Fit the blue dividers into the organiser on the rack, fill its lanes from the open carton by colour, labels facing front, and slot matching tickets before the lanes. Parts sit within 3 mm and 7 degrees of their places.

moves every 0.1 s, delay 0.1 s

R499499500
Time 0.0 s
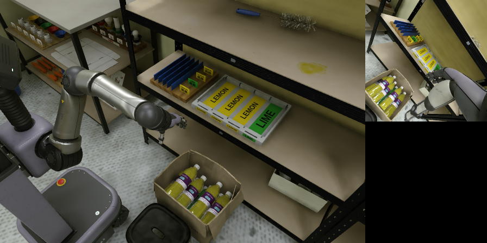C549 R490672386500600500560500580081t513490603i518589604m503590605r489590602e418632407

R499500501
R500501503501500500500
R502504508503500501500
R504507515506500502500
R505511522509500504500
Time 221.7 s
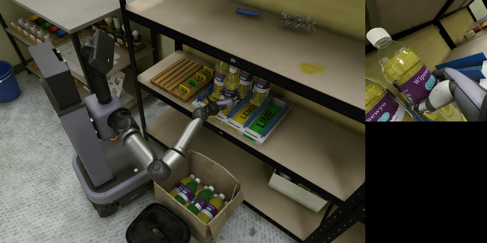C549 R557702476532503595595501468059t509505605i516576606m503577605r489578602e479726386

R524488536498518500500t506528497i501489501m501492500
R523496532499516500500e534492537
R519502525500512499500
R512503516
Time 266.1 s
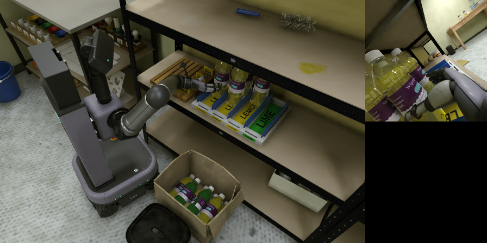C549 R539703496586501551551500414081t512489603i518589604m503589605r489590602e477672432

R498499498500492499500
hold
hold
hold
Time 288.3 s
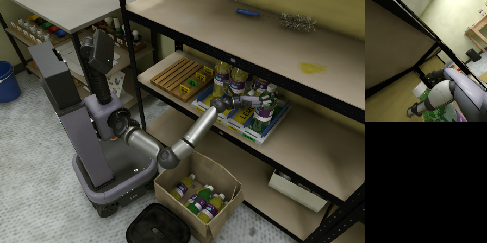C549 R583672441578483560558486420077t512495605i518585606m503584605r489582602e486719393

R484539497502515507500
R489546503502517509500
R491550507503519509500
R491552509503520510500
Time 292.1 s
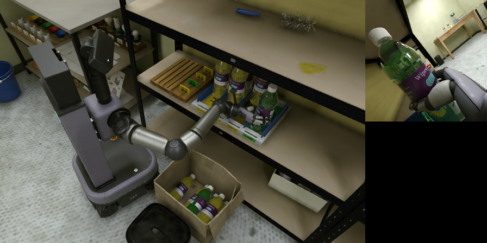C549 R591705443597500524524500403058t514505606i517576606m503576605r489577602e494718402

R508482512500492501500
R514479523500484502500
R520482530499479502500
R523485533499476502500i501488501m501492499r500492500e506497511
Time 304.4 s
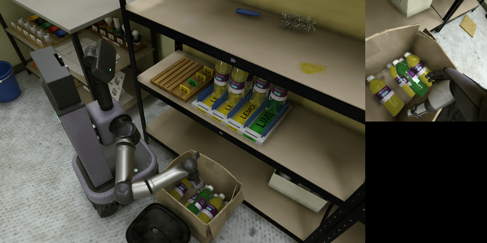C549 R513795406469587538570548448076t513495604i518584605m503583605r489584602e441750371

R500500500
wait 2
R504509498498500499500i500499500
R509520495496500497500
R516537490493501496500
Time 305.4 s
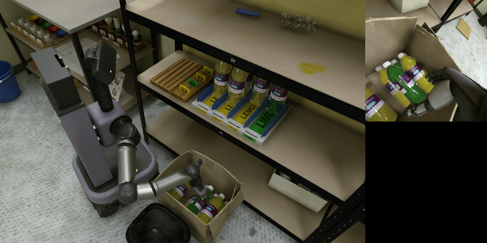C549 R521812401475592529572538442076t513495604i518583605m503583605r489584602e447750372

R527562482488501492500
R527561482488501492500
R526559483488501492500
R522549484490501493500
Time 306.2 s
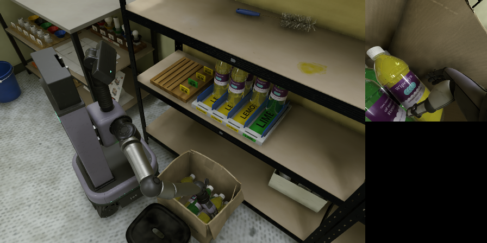C549 R535843391488599510575515436076t513495604i518583605m503583605r489584602e468749378

hold
R500499500500500500500
hold
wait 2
R499510500503500505500
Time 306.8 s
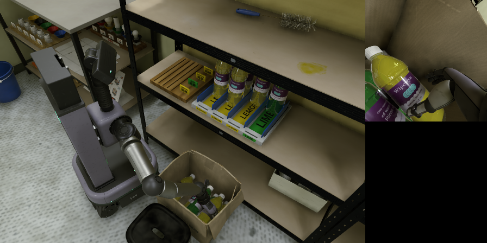C549 R536844391490599509575514436076t513495604i518583605m503583605r489584602e469749379

R500520499507500509500
R500525499510500513500
R501522498512500514500
R501518499513500515500
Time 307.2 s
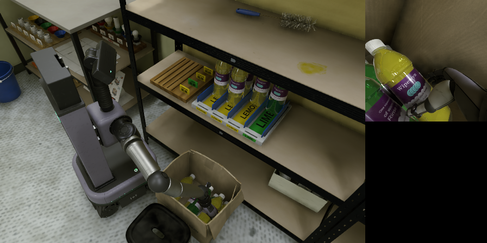C549 R535851391477596518573529438076t513495604i518583605m503583605r489584602e478747384

R501515500513500515500
R500514502512501514500
R499514504511501512500t500505500i500494500m500496500r500496500
R499511505509501508500t500506500i500493500m500490500r500489500
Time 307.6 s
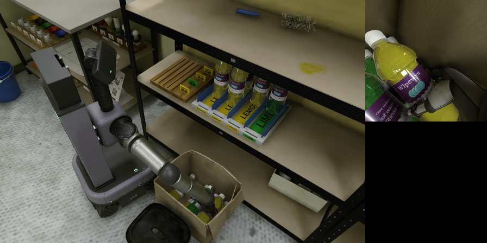C549 R534856391462588530566548442074t513496604i518582605m503583605r489584602e487748394

R498507505505500504500i500494500m500495500r500490500
Rt500501500i500498500m500499500r500495500
R497503504t500514501i500493501m500498500r500499500
R497502503501500501500t501527500i500487501m500494500r500498500
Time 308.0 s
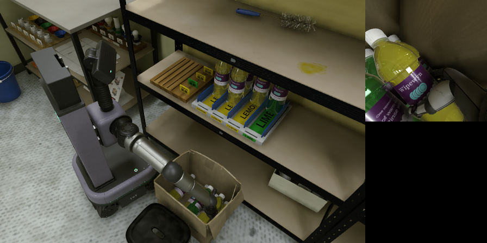C549 R534857391460585533565552444066t513499604i518577605m503578605r489578602e489750396

Rt502536497i500481500m501491500r500496500
hold
R497500503t502533496i500480499m501490499r501495500
R499492504m500490499r501494500
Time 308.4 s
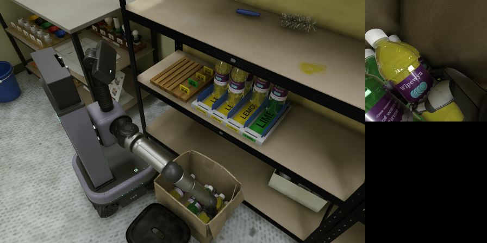C549 R534857391460585534565552445060t513504605i518576605m503577605r489578602e489750396

R500482505501500501500
R501467506502500501500
R501453506503500501500
R501443507504499500500
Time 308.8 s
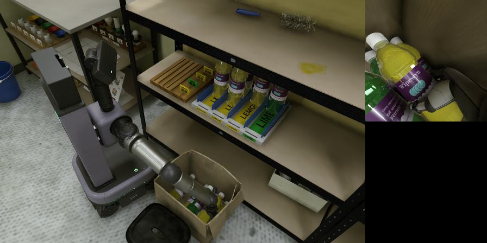C549 R534850393459584535564554445059t514505605i518576605m503577605r490577602e484746390

R500434507505499499500
R499429507504499497500t499529495m501489499r500494500
R497427505503500494500
R495428505501501492500
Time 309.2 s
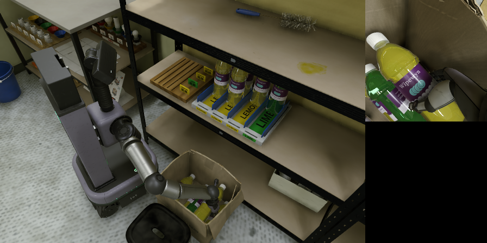C549 R534830396460583538566555449059t514505605i518576605m503577605r490577602e467750378

R494429505500501491500
R493430506500501490500
R493430506500501490500t498528496m500490499
R492431506500501490500t498525497i499482499
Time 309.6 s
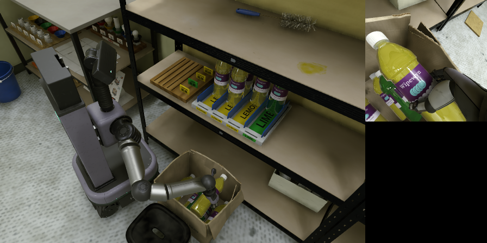C549 R532811397468586539570549448059t514505605i518576605m503577605r490577602e458752375

R492434507500501490500t498523497i499483499m500491499r500495501
R494451505t499524497
Rt500526497i500482499
Rr501495500
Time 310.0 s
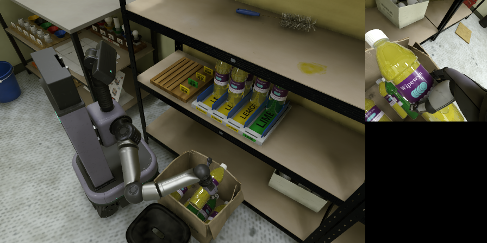C549 R530792399477589539574542447060t512504605i518576605m503577605r489578603e450753373

Rt501526497i500483499r501496500
hold
Rt502527497i499482499m501490499
R500491502501501498500
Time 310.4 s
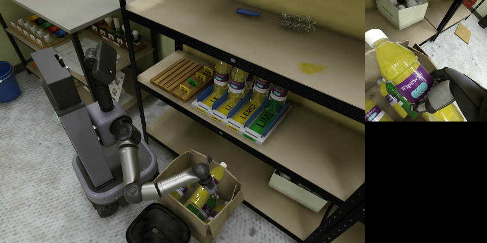C549 R530792399477589539574542447060t512504605i518576605m503577605r490578602e450753373

R499481505503501495500
R499465509507502491500
R498451513511503487500
R498439516513504484500e489507499
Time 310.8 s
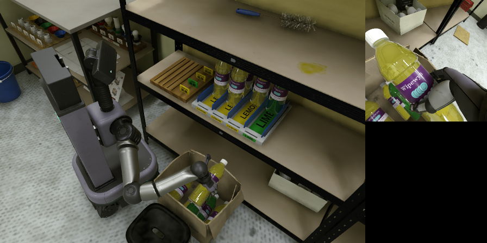C549 R530784402485588545576539448060t512504605i518576605m503577605r490578602e448755373

R497432518515504483500t503528496m500490499r500495500e490507499
R498430519516504482500
R499429520516504482500
R502430521516504483500
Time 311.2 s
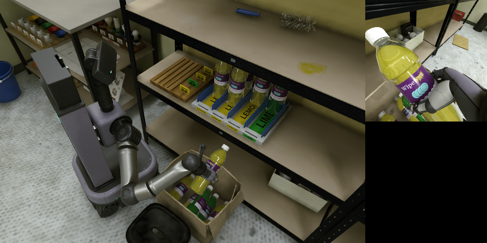C549 R531763408504580560581532451059t512504605i517576605m503577605r489578602e446757373

R505431522517503483500
R509433523517503483500t503527497i500482499
R512434524518502483500
R516435526518501484500t504526497i500483499m501491499r500496500
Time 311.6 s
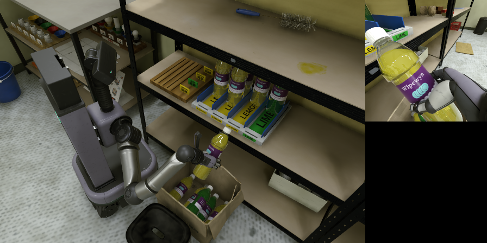C549 R534742416521565573585526453059t511504605i517576605m503577605r489578602e451757374

R519437527518501485500
R522438528518500485500
R524440528518500485500
R526441529518499485500
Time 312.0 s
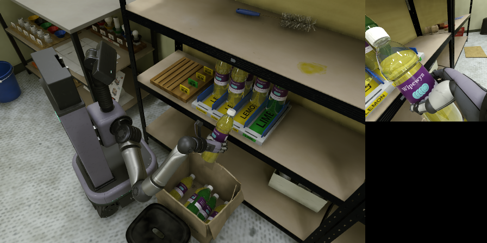C549 R541722425530545584588520458059t511504605i517576605m503577605r489578602e460753376

R528442529518499485500
R530443531517499485500
R531445532517499485500t506526497
R533449536516499484500
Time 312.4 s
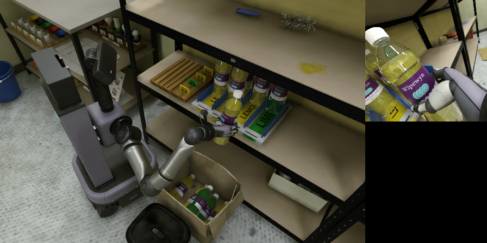C549 R551704435534523591592513462059t511504605i517575605m503577605r489578602e469747379

R536455540515499484500
R537467543511499485500
R537482543508500489500
R531499538504500493500t506525498i501484500m500492500
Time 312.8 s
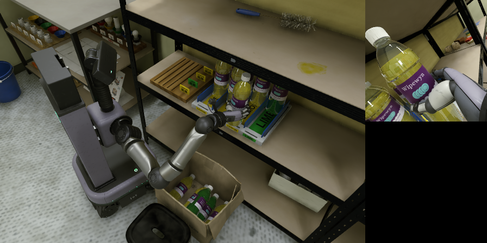C549 R562692446535506593593505465060t511504605i517575605m503577605r489578602e476741383

R524515529
R516522519
R510521511t506528497r500496500
R505514506t506531496i500482499m501491499
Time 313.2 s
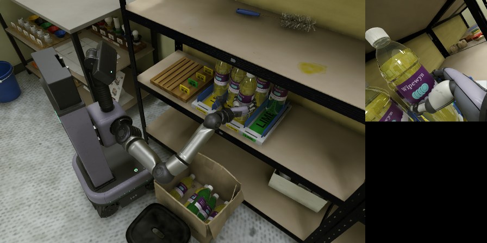C549 R570698456535502594594502465060t512503605i517575606m502576605r489577602e481738387

Rr500495500
hold
hold
R498498500
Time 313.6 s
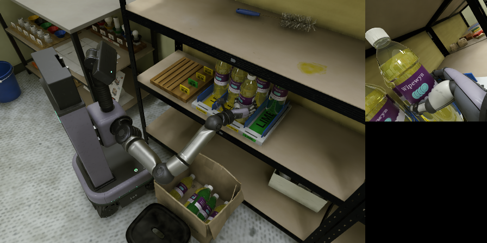C549 R571700456535502594594502465059t512503605i517575606m502576605r488577602e481738387

hold
hold
R499500502498500501500
R500503504497499501500
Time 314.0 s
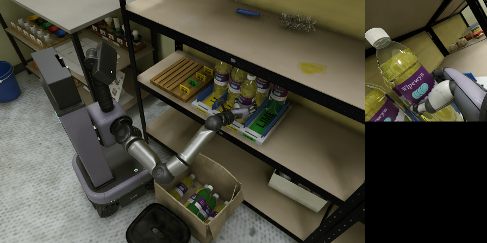C549 R571701456535502594594502465059t512503605i517575606m502576605r488577602e480738386

R501507505497499501500
R500509504
R499509502
R499509501t505524498i500486499m500493499r501497500
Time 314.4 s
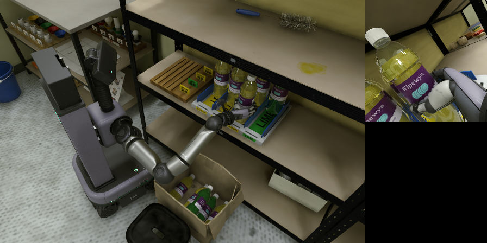C549 R571704457534505594594502465059t512503605i517575606m502576605r488577602e480738386

Rt502508500i500495500m500498500r500499500
Rt500499500i500501500m500501500r500501500
Rt500498500i500502500m500502500r500502500
R499499500t501498500i500503500m500503500r500504500
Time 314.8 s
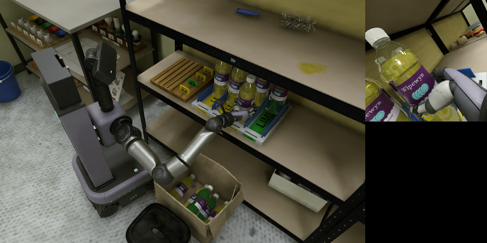C549 R571705457535505594594502465065t511500604i517577605m502578605r488578602e480739386

Rt501497500i500504500m500504500r500504500
Rt502489499i501512499m501512500r500511500
Rm501510500r501509500
R500500501t501493499
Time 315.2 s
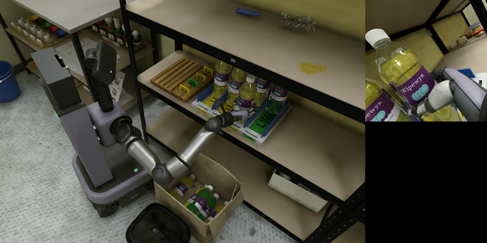C549 R571705457534505594594502465081t512491604i517588604m502588606r488588603e480739386

Ri500501500
hold
R500500501500501500500
R499500502501503499500
R499500503502504498500m501500500
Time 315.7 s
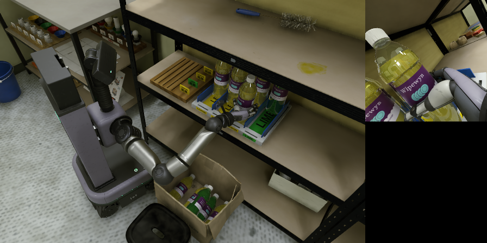C549 R571706457535505593593502464081t513489603i517589604m503590605r489590602e480739386

R499500503503505498500
R500501504502507498500
R500501505502509498500
R500500506501509498500t500508501i500490501m500492500r500492500
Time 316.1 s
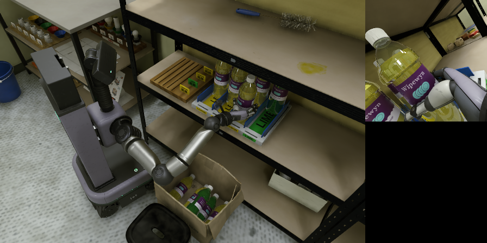C549 R572706458541502591591501459081t513489603i517589604m504590605r489590602e480739386

R500499505t500512501i500486501m500488500r500489500
Rt500514501i500487501m500489500r500489500
Ri500501500m500493500
Rt500507501i500498501m500501500
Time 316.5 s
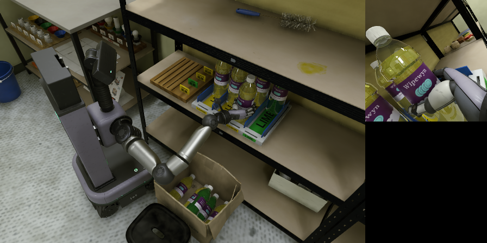C549 R572706459547500588588500453066t513500604i517579605m504578605r489579602e481739387

Rt500519501i500489501m500499500
Rt501531499i500479501m500494500r501496500
Ri500481500
Rt502531496i500479499m500491499r501495500
Rm500491499r500494500
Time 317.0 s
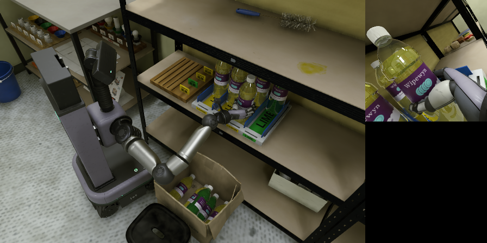C549 R572706459547500588588500453060t513505605i518577606m504578606r490578602e481739387

R500495501r500494500
R500489501r500494500
R502485503499498500500
R504483506499495500500
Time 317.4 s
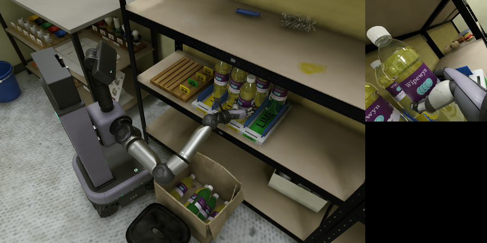C549 R572706459547501588588500453057t512506605i517575605m503576605r489577602e481739387

R505483510498492500500
R507485511498491501500
R507487512498490501500t506528496r501493500
R508490511498490500500
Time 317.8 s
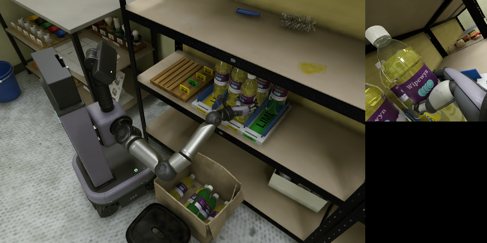C549 R574702462541503591591500459057t510506605i517575605m503576605r489577602e483736389

R508492512498489500500
R509494512499489500500
R509494512499489500500t506528496i500482499r500494500
R510495512500489500500
